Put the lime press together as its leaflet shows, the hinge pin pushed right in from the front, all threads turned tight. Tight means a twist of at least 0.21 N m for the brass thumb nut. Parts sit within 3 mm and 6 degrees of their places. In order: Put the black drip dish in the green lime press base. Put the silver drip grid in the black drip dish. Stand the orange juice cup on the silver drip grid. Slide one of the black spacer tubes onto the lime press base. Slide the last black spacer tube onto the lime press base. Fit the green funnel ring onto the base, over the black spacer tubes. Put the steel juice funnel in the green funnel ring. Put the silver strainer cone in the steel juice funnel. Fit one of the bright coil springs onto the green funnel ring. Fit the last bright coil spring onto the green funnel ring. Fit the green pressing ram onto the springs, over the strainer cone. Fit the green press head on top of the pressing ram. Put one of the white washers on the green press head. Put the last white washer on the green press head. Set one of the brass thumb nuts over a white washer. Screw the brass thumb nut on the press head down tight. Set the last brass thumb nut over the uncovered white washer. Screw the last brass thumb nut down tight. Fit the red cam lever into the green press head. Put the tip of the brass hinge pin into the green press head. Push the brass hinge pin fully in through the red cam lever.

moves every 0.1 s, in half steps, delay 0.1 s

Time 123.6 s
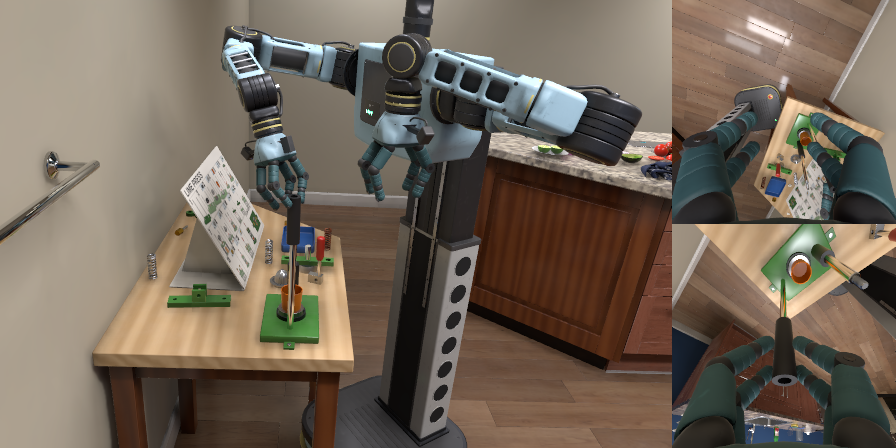C523 R480594501531592476562500579018t519483631i519517631m481518631r481482631e444529588 L529573466501600500407501463054t518535631i519465631m481464631r481535631e599537443

R500512503
R500544503
R500574503
R501594504
R503602503r500529486
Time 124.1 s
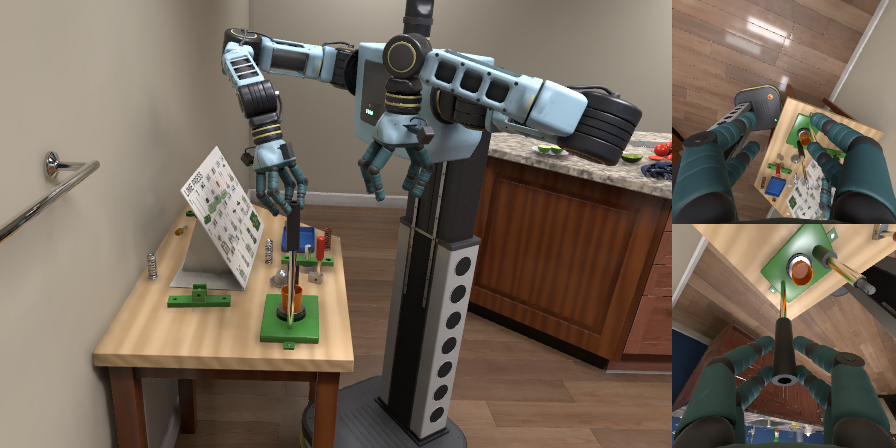C523 R480599501531592476562499579018t519483631i519517631m481518631r481482631e444532587 L529573466501600500407501463054t518535631i519465631m481464631r481535631e599537443

R503604503m500470485
R501606504500502503500
R501606504e508546482
R500604503e511550479
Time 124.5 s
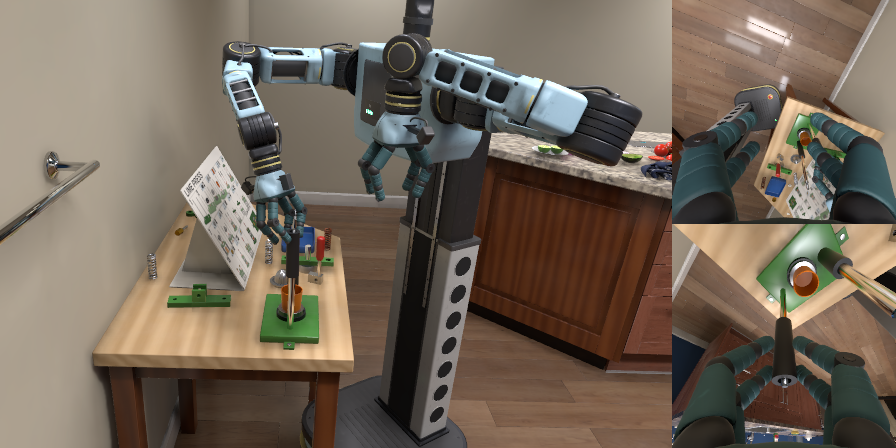C523 R481615501531592476562499579018t519483631i519517631m481518631r481482631e445540584 L529573466501600500407501463054t518535631i519465631m481464631r481535631e599537443

R500604503r500529485e512552481
R500604503e515558481
R500604503m500469484e518558478
R501596504r500530485
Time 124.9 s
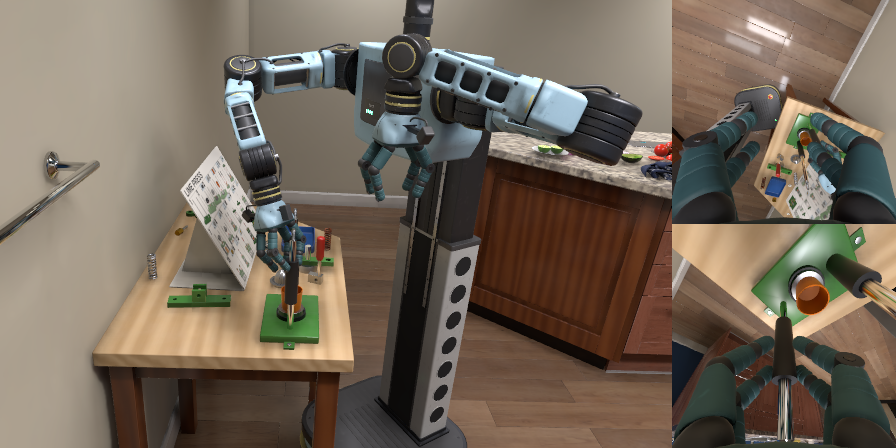C523 R480632501531592476562499578018t519483631i519517631m481518631r481482631e446548581 L529573466501600500407501463054t518535631i519465631m481464631r481535631e599536443

R501576504499500501500
R501552504t500489500i500511500m500479488r500519489
Rm500481489r500517490
Rm500483490r500516490
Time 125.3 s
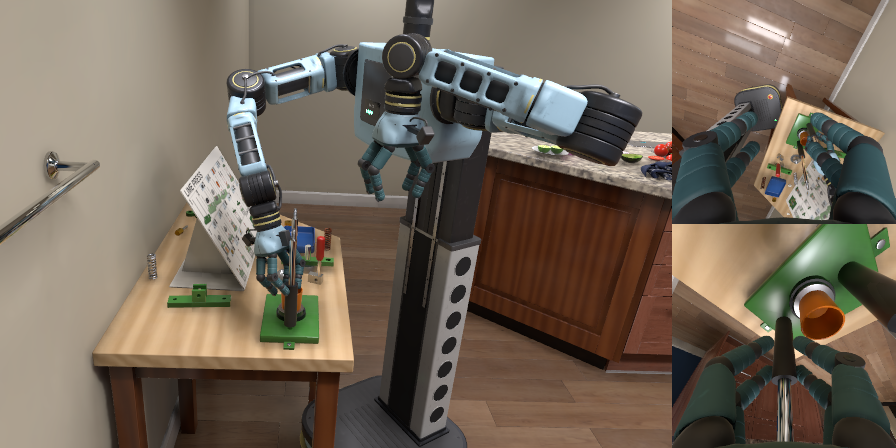C523 R481645501531592476562499578023t519480631i519519631m481518631r481482631e449555579 L529573466501600500407501463054t518535631i519465631m481464631r481535631e599536443

Rm500485491r500515492
R498500504i500502500m500487493r500513493
Rm500489494r500512494
Rm500490496r500510496
Rm500492497r500509497
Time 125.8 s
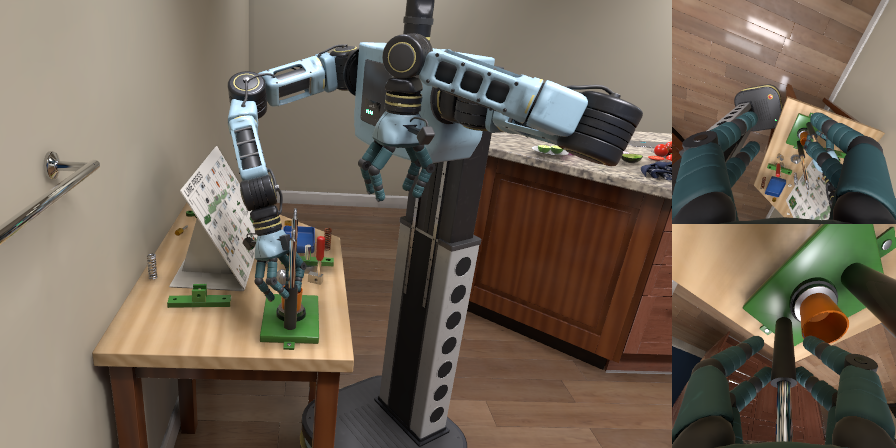C523 R481647501530592476562500578040t519472631i519528631m481518628r481481628e449556578 L529573466501600500407501463054t518535631i519465631m481464631r481535631e599536443

Rm500494498r500507498
Rm500495499r500506499
Rm500497499r500504499
Rm500499500r500503500
Rm500500501r500501500
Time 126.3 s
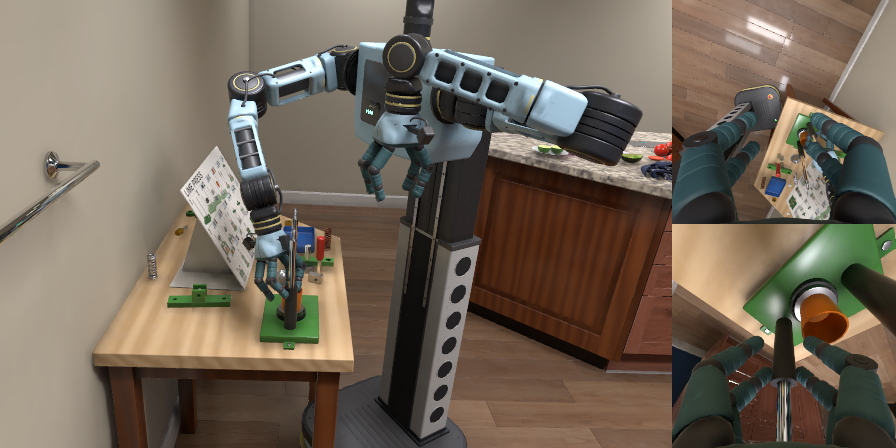C523 R481646501530592476562500578040t519472631i519528631m481519628r481480629e449556578 L529573466501600500407501463054t518535631i519465631m481464631r481535631e599536443

Rm500502501r500500501
Rm500503501r500498501
Rm500504501r500497501
Rm500506501r500494501
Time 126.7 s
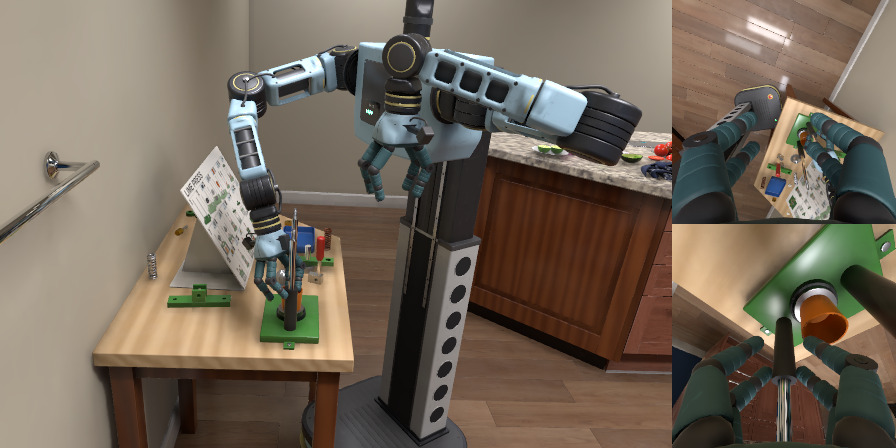C523 R480646501530592476562500578040t519472631i519528631m481521630r481479630e449556579 L529573466501600500407501463054t518535631i519465631m481464631r481535631e599536443

R501498501r500494501 L500502503e497506497
Rm500504501r500495501e499504501 L500510503e496516498
Re494508503 L501520504e496526498
Re493512504 L501532504e497536500
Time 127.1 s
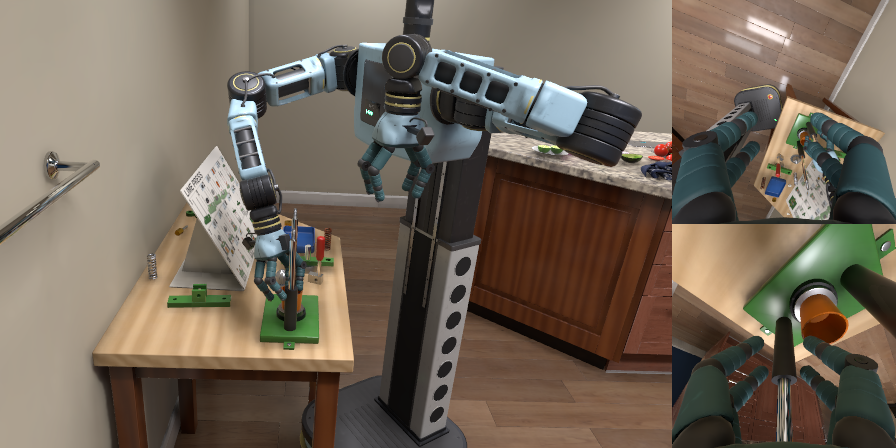C523 R480646501530592476562500578040t519472631i519528631m481527631r481474631e449556579 L529573466501600500407501463054t518535631i519465631m481464631r481535631e599537443

R500498503e491518508 L501540504e499544499
Re491520508 L501544501e499548499
Re491522508 L501544501e499548499
Re493520507 L500540503e499544499
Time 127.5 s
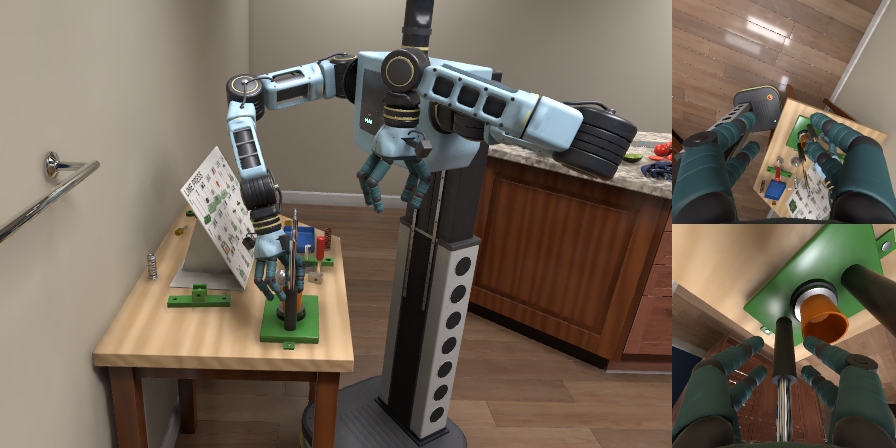C523 R480646501530592476562500578040t519472631i519528631m481528631r481472631e448558580 L529579466501600500407501463054t518535631i519465631m481464631r481535631e599543443

R501500501e496518504 L501532504e497536500
L501522504e497524500
hold
hold
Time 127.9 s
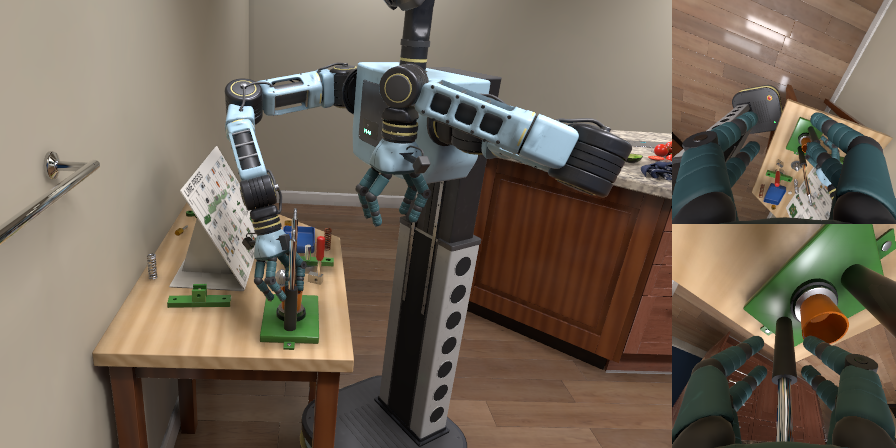C523 R480646501530592476562500578040t519472631i519528631m481528631r481472631e447561581 L529585466501600500407501463054t518535631i519465631m481464631r481535631e599549443

hold
hold
R500482503
R500462503
R500428503
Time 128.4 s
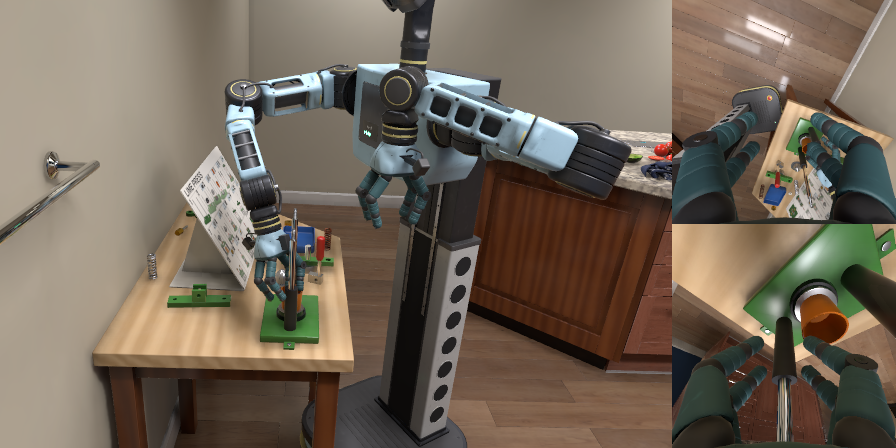C523 R480646501530592476562500578040t519472631i519528631m481528631r481472631e447561581 L529585466501600500407501463054t518535631i519465631m481464631r481535631e599550443

R501400501
R500378503
R500366503
R500362503
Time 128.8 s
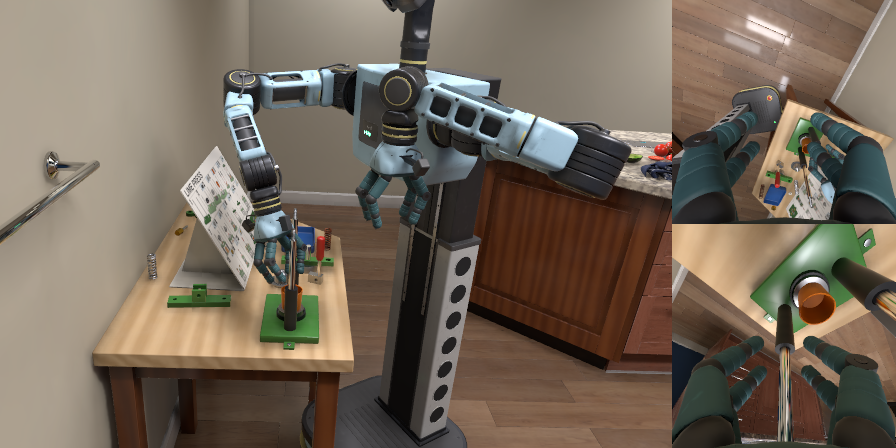C523 R480633501530592476562500578040t519472631i519528631m481528631r481472631e445554583 L529585466501600500407501463054t518535631i519465631m481464631r481535631e599550443

R500362503t500494500i500506500m500506500r500494500
R501368504t500482500i500518500m500518500r500482500
R498376510t500478500i500523500m500523500r500477500
R492392524503498500500e500450530
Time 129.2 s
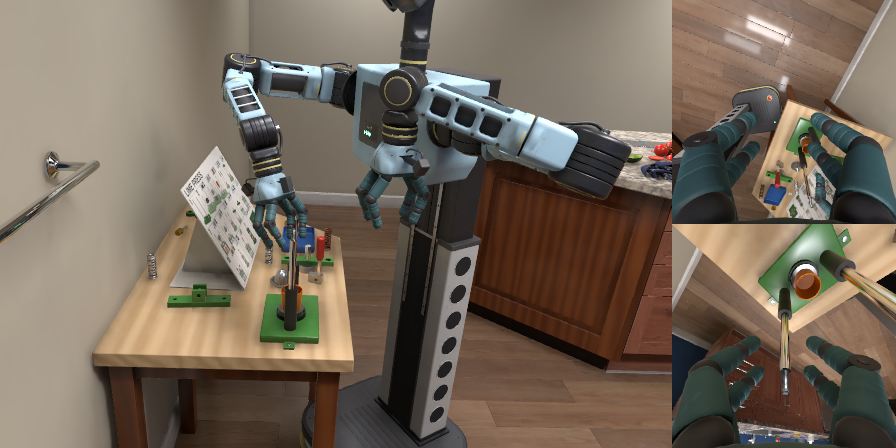C523 R480612501530592476563501578054t519464631i519534631m481534631r481466631e444544587 L529585466501600500407501463054t518535631i519465631m481464631r481535631e599550443

R483408543504498502500e498454542
R469428570504498504500
R457444595504498504500
R447462617504496504500m500501500
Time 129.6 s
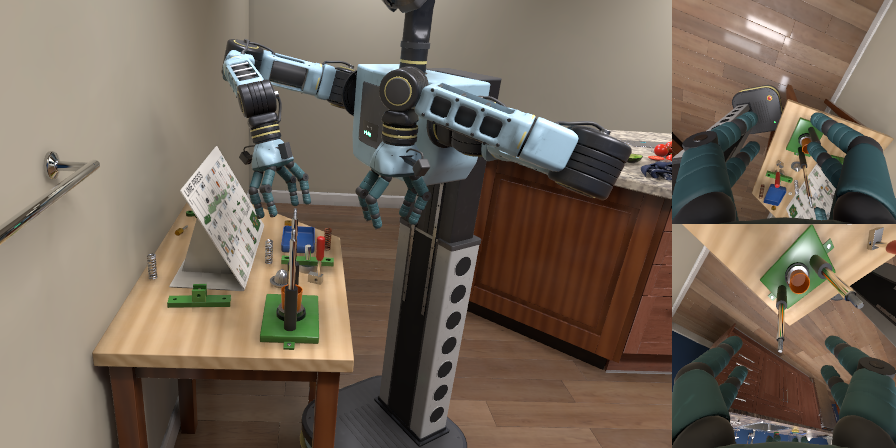C523 R478597506529593477562500578087t519449631i519551631m481551631r481449631e444537593 L529585466501600500407501463054t518535631i519465631m481464631r481535631e599550443

R440476629506496503500
R438488636507496505500
R436494638507496505500
R438498639507498505500
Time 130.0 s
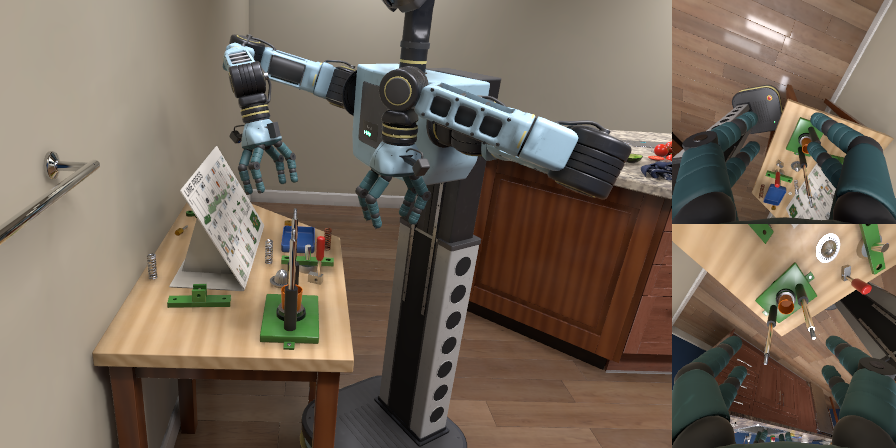C523 R469592524527594478561501579087t519448631i519552631m481552631r481449631e443536612 L529585467501600500407501463054t518535631i519465631m481464631r481535631e599550443

R438500639507496505500e533518627
R436500640507496505500
R436500640505496506500
R436500640505498506500
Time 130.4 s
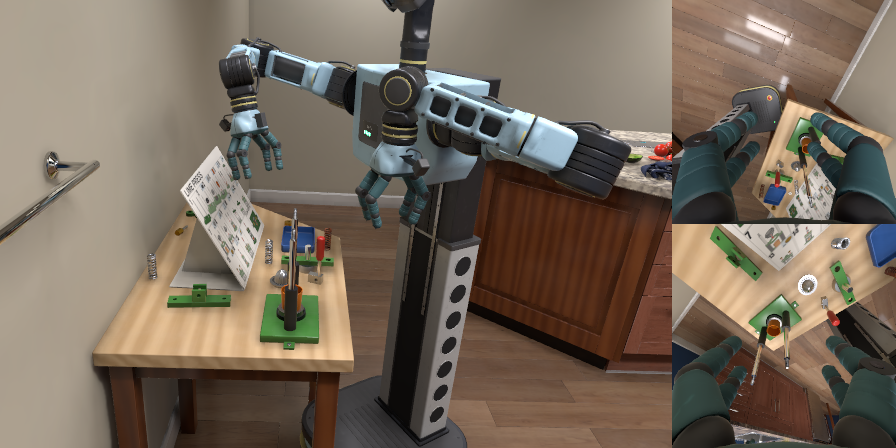C523 R459591545524595481560501580087t519448631i519552631m481552631r481449631e448539633 L529585467501600500407501463054t518535631i519465631m481464631r481535631e599550443

R436502640508498506500
R438502639508498506500
R436502638508496506500
R436502638508496506500
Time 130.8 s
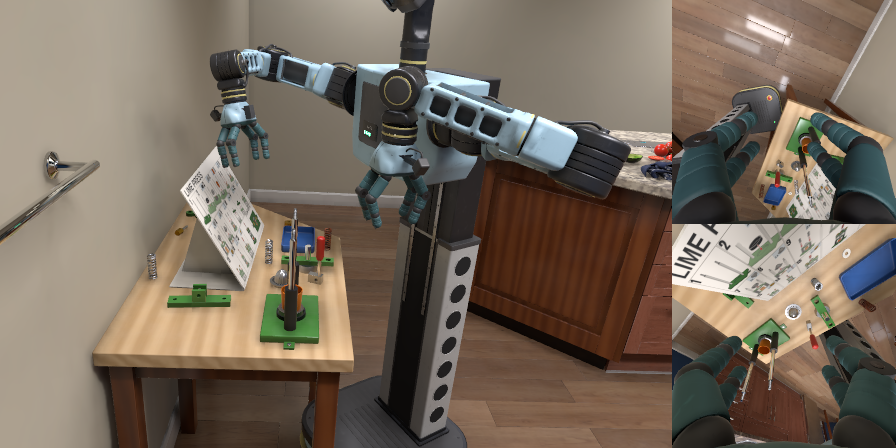C523 R448591567521596483559501581087t519448631i519552631m481552631r481449631e457545650 L529585467501600500407501463054t518535631i519465631m481464631r481535631e599550443

R436502638
R438500639508498506500
R441500634505498506500
R456500600505498506500
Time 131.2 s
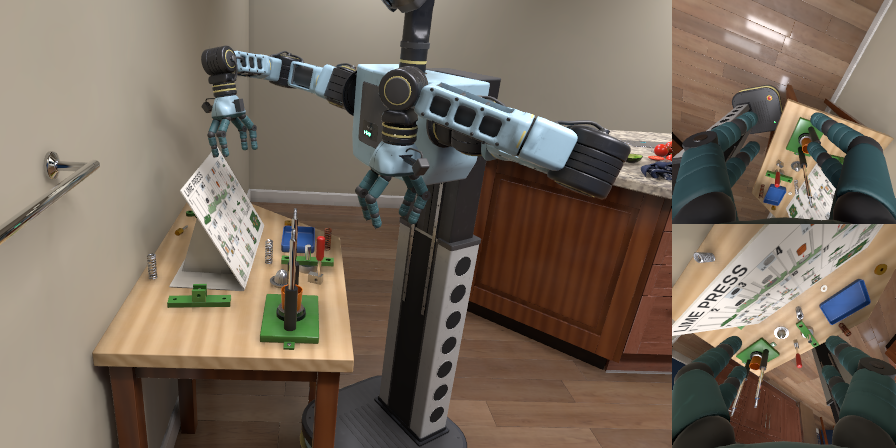C523 R438592588519597486558501582087t519448631i519552631m481552631r481449631e467550660 L529585467501600500407501463054t518535631i519465631m481464631r481535631e599550443

hold
hold
hold
hold
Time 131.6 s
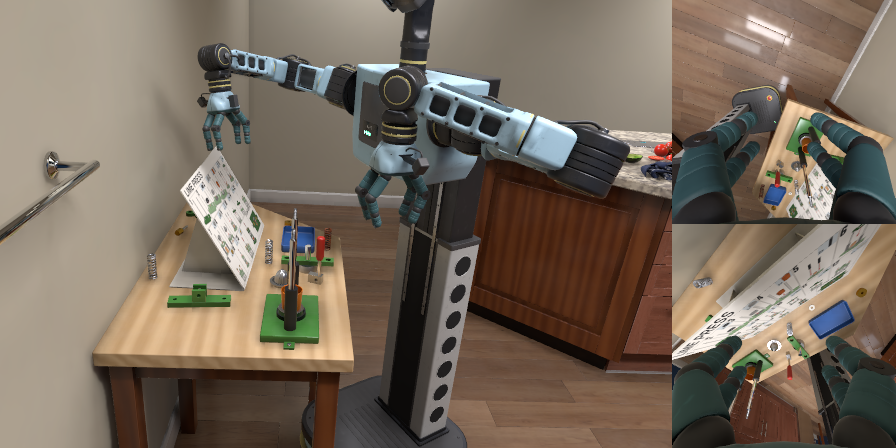C523 R433592600517598487557501582087t519448631i519552631m481552631r481449631e472552664 L529585467501600500407501463054t518535631i519465631m481464631r481535631e598550443

hold
hold
hold
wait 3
R483500540501500501500
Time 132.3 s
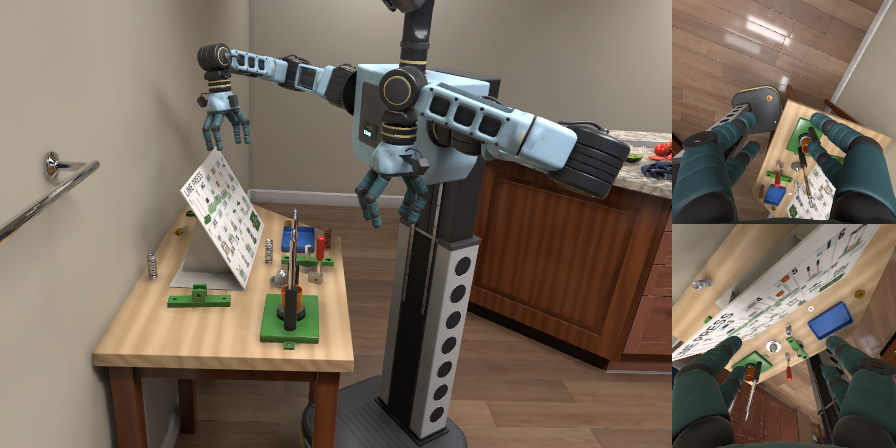C523 R433592600517598488557500582087t519448631i519552631m481552631r481449631e472552664 L529585467501600500407501463054t518535631i519465631m481464631r481535631e598550443

R464500582503498503500
R447500617504498504500e531518515
R441500634503498506500e532520517
R438500636504498507500e521516511
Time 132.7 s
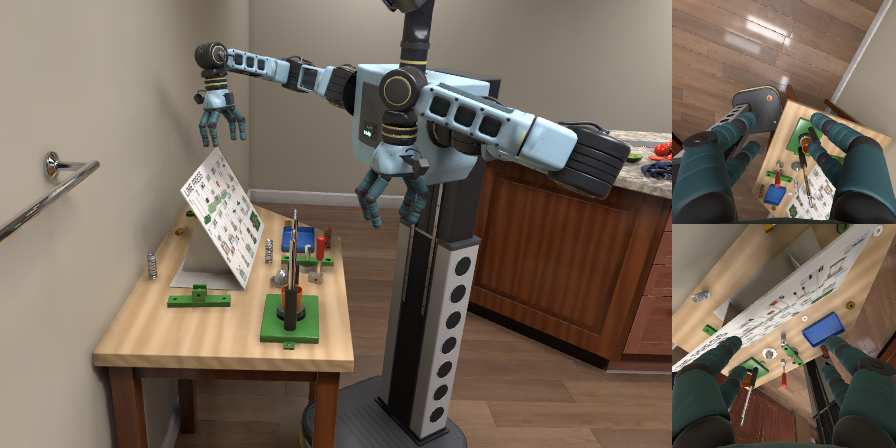C523 R427592612516598489556500583087t519448631i519552631m481552631r481449631e475554665 L529585467501600500407501463054t518535631i519465631m481464631r481535631e598550443

R436500638505498506500e515510508
R438500636507498507500
R438502636507498507500
R439508635507498507500
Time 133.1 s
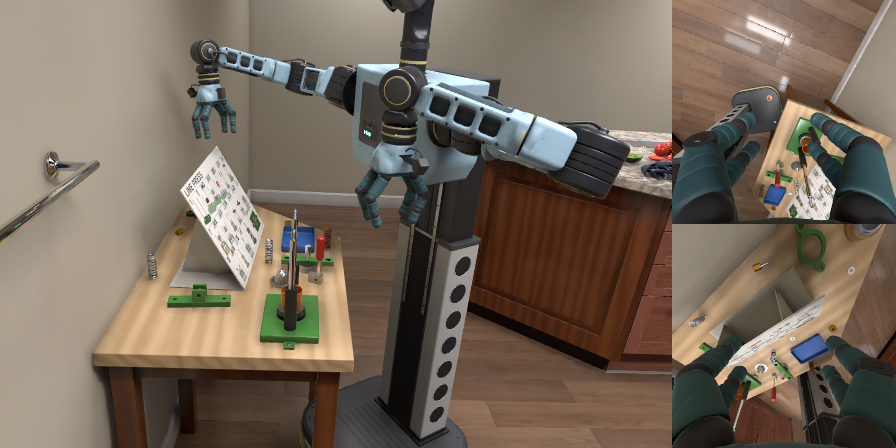C523 R417592633513599491556501583087t519448631i519552631m481552631r481449631e478556667 L529585467501600500407501463054t518535631i519465631m481464631r481535631e598550443

R441518634507498507500
R446536621507498507500
R452552610507498507500
R460576592507498507500
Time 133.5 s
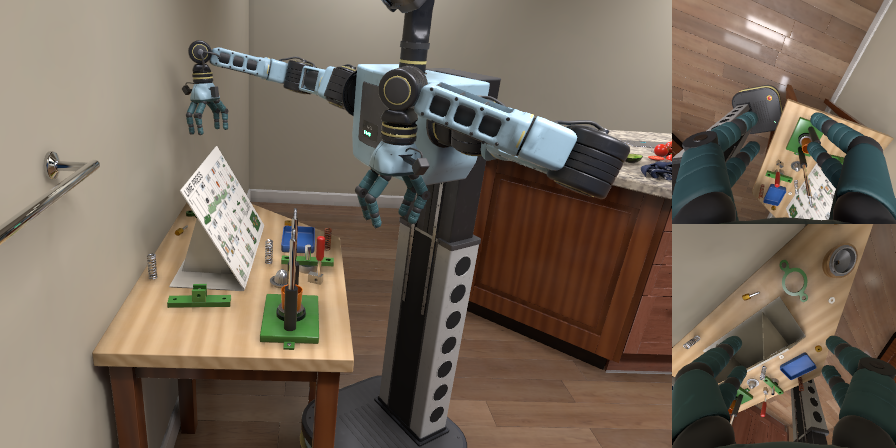C523 R407595653510599493555500584087t519448631i519552631m481552631r481449631e477554666 L529585467501600500407501463054t518535631i519465631m481464631r481535631e598550443

R467598574505498509500
R478620553505498509500
R489634535505498509500
R496644520505498509500
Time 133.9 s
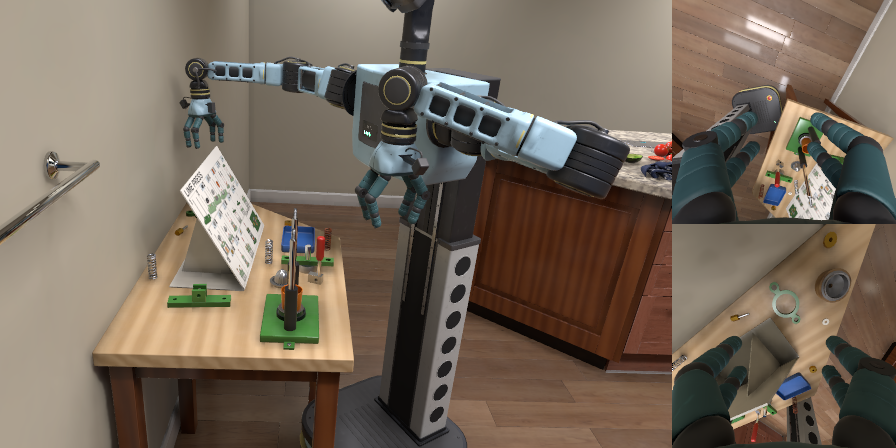C523 R402611664508600495554500584087t519448631i519552631m481552631r481449631e474554665 L529585467501600500407501463054t518535631i519465631m481464631r481535631e598550443

R501648510505498509500
R501648504505498509500
R504646502505498509500
R504640502505498509500
